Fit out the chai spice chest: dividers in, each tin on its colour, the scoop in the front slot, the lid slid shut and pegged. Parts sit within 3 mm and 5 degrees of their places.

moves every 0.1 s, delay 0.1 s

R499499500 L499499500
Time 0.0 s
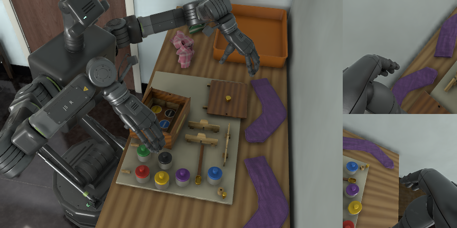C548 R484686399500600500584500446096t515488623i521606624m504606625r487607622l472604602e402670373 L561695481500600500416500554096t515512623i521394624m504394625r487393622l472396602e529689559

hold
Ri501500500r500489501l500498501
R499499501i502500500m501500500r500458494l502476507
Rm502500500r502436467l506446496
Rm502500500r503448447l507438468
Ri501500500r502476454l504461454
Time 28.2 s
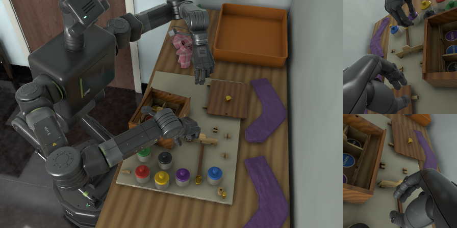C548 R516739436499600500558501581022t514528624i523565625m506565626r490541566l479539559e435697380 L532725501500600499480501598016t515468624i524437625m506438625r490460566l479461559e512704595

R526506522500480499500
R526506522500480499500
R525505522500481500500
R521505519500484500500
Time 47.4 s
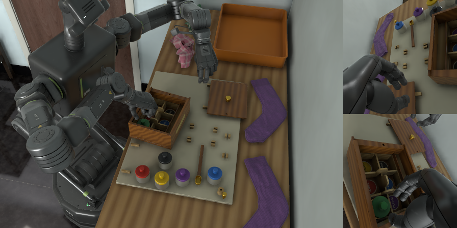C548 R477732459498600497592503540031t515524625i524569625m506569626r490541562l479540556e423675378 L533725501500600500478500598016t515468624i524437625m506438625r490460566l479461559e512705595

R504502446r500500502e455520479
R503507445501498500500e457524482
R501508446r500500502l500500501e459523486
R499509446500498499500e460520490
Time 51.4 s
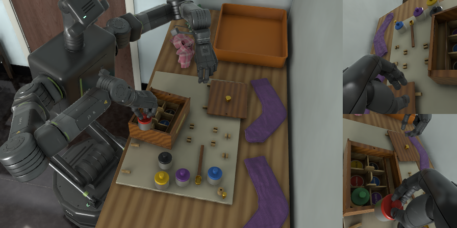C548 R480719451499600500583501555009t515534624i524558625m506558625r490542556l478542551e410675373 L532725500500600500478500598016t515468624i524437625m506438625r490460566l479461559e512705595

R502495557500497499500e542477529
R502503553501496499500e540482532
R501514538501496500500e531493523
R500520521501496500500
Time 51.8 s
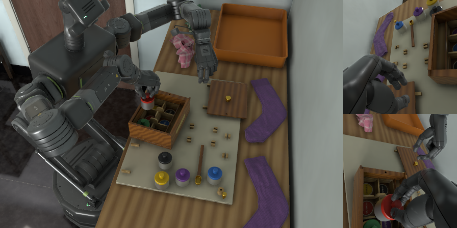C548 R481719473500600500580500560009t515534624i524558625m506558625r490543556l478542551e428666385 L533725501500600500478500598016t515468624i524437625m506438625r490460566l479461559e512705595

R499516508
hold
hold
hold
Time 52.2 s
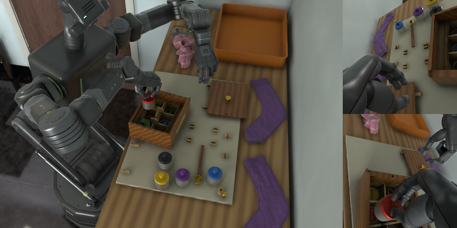C548 R482724477500600500579500562009t515534624i524558625m506558625r490543556l478542551e434667388 L533725500500600500478500598016t515468624i524437625m506438625r490460566l479461559e513705595

hold
hold
hold
R499499498
hold
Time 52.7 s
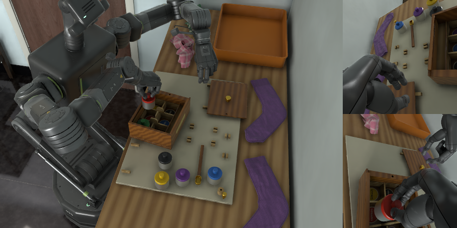C548 R482724477500600501579500562009t515534624i524558625m506558625r490543556l478542551e433667388 L533725501500600500478500598016t515468624i524437625m506438625r490460566l479461559e512705595

R499499499
hold
hold
R499514500500500498500
R499530500500500497500
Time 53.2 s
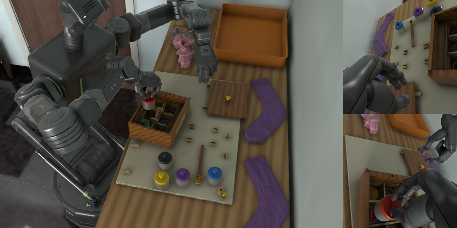C548 R482726476501600500579499562009t515534624i524558625m506558625r490543556l478542551e434668388 L533725501500600500478500598016t515468624i524437625m506438625r490460566l479461559e512704595

R498542500
R498543500e513523499
R498535500
R498522500
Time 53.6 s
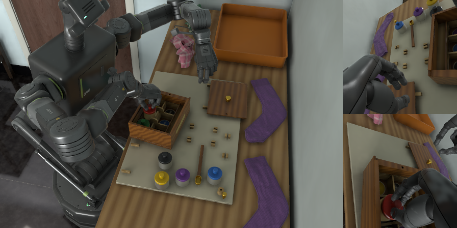C548 R482741477502600500579498562009t515534624i524558625m506558625r490543556l478542551e438675387 L533725500500600500478500598016t515468624i524437625m506438625r490460566l479461559e513705595

R499510500
hold
hold
hold
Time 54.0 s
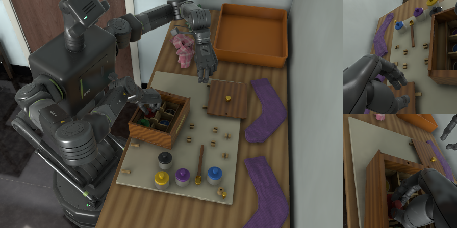C548 R482746477502600500579498562009t515534624i524558625m506558625r490543556l478542551e440679387 L533725501500600500478500598016t515468624i524437625m506438625r490460566l479461559e513705595

R498500499t501510497i498494498m500495498
Rt500503499i499498499m500498499
Rt500499500i500501500m500501500
Rt500499500i500501500m500501500
Rt500498500i500502500m500502500
R499498500t500498500i500502500m500502500
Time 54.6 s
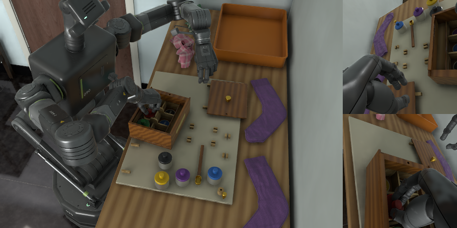C548 R482746477502600500579498562012t515532624i524560626m506560626r490543556l478542551e440679387 L533725501500600500478500598016t515468624i524437625m506438625r490460566l479461559e513705595

R499487500t500494500i500506500m500507500r500499501l500499501
R500474498t500492500i500509500m500511500r500499502l500500503
R504467488500502500500t500494500m500508500r500498506l500499504
R509470476500503500500r500499504l501498506e476485489
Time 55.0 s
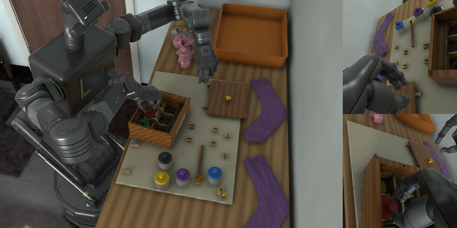C548 R482739476502600500579498561027t515526624i524567626m506568626r490542557l478542553e438676387 L533725501500600500478500598016t515468624i524437625m506438625r490460566l479461559e513705595

R516481463500503500500r500499507l501498503e473496483
R519492455500503500500l500499502e472507480
R520500451500503501500r500499504l500500502e476512480
R521502450500503501500
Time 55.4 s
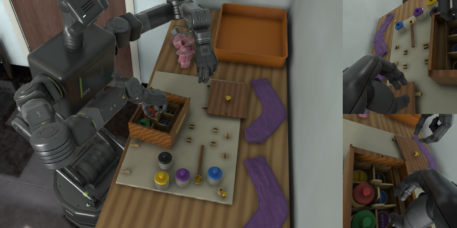C548 R489733460502600500582498558031t515524624i524570626m506570626r490541565l478540557e427674381 L532725501500600500478500598016t515468624i524437625m506438625r490460566l479461559e512704595

R521501452500504500500
R520502452499504500500
R520502452499503500500
R521502452500503500500l501499501e490511493
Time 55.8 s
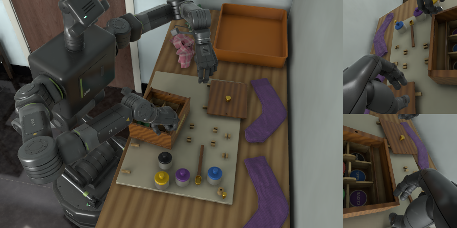C548 R497734440501600500584499554031t515524624i524570626m506570626r490540566l478540559e419680375 L533725501500600500478500598016t515468624i524437625m506438625r490460566l479461559e512705595

R521502451500503500500e493509495
R520502451499503500500
R520505452499503500500
R520507455500503500500
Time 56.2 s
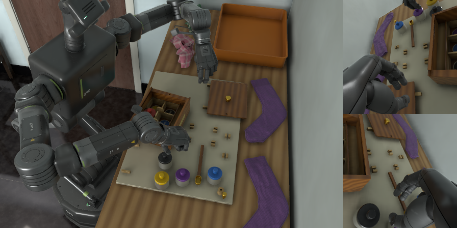C548 R506736420500600500587500550031t515524624i524570626m506570626r490540566l479539560e416685372 L533725500500600500478500598016t515468624i524437625m506438625r490460566l479461559e512705595

R515512465500504500500
R509513477499503500500
R503509489499502500500
hold
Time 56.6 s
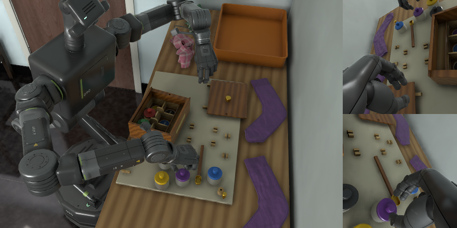C548 R512741407500600500589500546031t515524624i524570626m506570626r490540566l479539560e417690372 L533725500500600500478500598016t515468624i524437625m506438625r490460566l479461559e512705595

hold
hold
R499499500
hold
R499499501
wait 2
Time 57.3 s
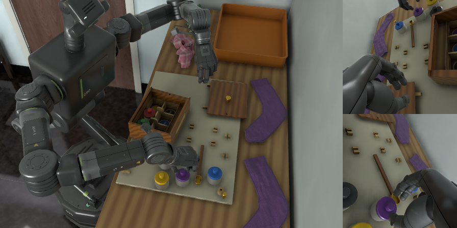C548 R512741407500600500589500546031t515524624i524570626m506570626r490540566l479539560e417690372 L533725500500600500478500598016t515468624i524437625m506438625r490460566l479461559e512705595

hold
R499507500t500505500i499494500m500494500e500501500
R499514500e501504500
R499517500t500505500i500494500m500494500e499507499
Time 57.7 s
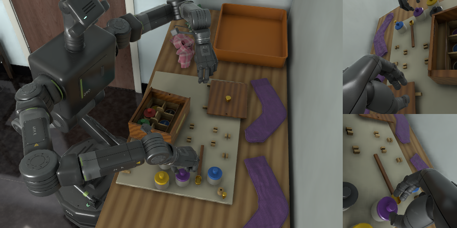C548 R512743407500600500589500546026t515526624i524567626m506567626r490540566l479539560e417690372 L533725500500600500478500598016t515468624i524437625m506438625r490460566l479461559e512705595

R499513499500500499500t500504500i500494500m500494500e500506499
R499507499t500504500i500494500m500494500
R499502500t500504500i500494500m500494500
Rt500504500i500494500m500494500
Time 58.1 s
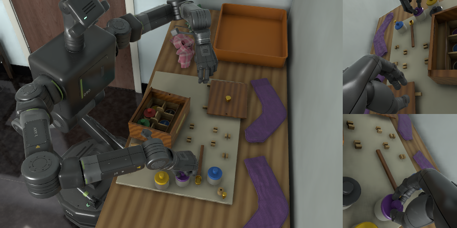C548 R512748407500600500589500546013t515532625i524559626m506559626r490540566l479539560e417692371 L533725500500600500478500598016t515468624i524437625m506438625r490460566l479461559e512705595

Rt501500500i500499500m500496500
Rt501506498i499497498m500497498
Rt501512496i499495497m499496496r500500498l500500498
Ri499495498m500497497r500500497l501500497
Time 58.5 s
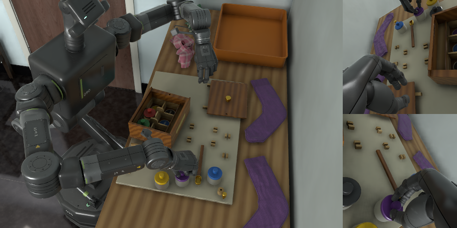C548 R512748407500600500589500546011t515532624i524558625m506557625r490540566l479539559e417692371 L533725500500600500478500598016t515468624i524437625m506438625r490460566l479461559e512705595

R498498500m500496498
R498496500i499494498r500500497l501501497
R499492500r500500497
R499482500m499494498l500500498
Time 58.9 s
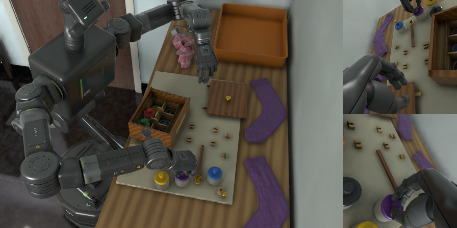C548 R512747407500600500589500546010t515533624i524558625m507558625r490540562l479540555e417692371 L533725500500600500478500598016t515468624i524437625m506438625r490460566l479461559e512705595

R499470502r500500497l500500498
R496459508500501500500t501511497i498494498l500500498
R491454518r500501497l500501498e498476504
R485459531499502500500l500501498e497473505
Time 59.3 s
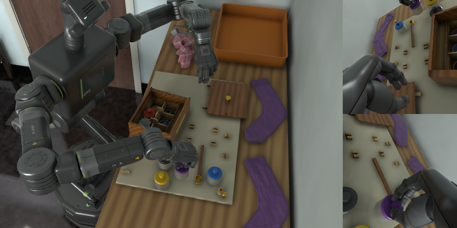C548 R511735409500600500589500545010t515533624i524558625m506557625r490540559l479540553e417688372 L533725500500600500478500598016t515468624i524437625m506438625r490460566l479461559e512705595

R480469541t501512497i499493498e499475506
R477481548499502501500t501513496r500501499l500501499e501478507
R477488550i498492497m500494497l500501499e504480508
R477490552499501500500e507477511
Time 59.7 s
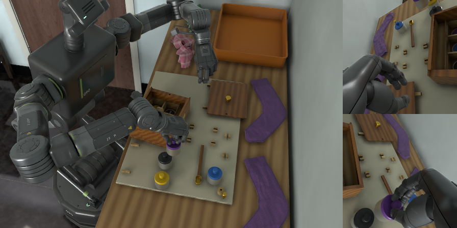C548 R504724426500600498590501543009t515534624i524558625m506557625r490541557l478541552e416678374 L533725501500600500478500598016t515468624i524437625m506438625r490460566l479461559e512705595

R476492551499502500500t502513496r499501499
R476492552
R476496549500502501500
R481503539r500502499e514483516
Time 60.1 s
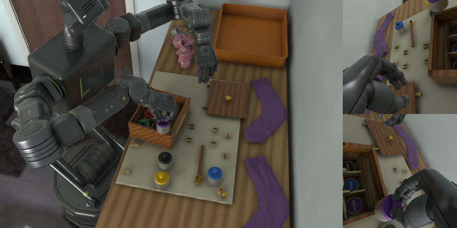C548 R493721450499600496591502541009t515533624i523558625m506557625r490542556l478542551e421667381 L533725501500600500478500598016t515468624i524437625m506438625r490460566l479461559e512704595

R487509527499502501500e513488513
R493508513e509496507
R496503504e503500501
R498499500501500500500
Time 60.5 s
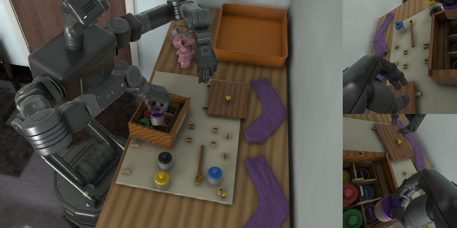C548 R490724457498600495592503539009t515533624i523558625m506557625r490543556l478542551e425664384 L533725501500600500478500598016t515468624i524437625m506438625r490460566l479461559e513705595

hold
hold
R500514499501500500500
R500531499502500500500t501514496
